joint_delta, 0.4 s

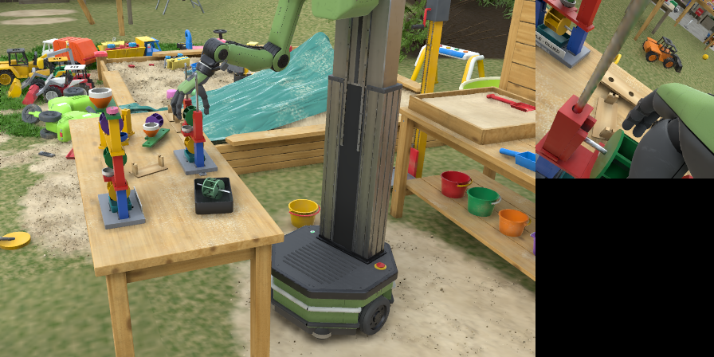R joints 3 12 105 -76 24, 492 -245 182, -4 4 -100, 94 -35 -5, 79, tips 15 0 124, 21 94 126, 4 93 125, -13 94 121. Torso joints 827. Base. Camera 1552 1247 776, -62 -66 -42, -73 68 1

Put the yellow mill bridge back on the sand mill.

R527506566403492499t500501500i500500500m500500500r500500500 B500500500
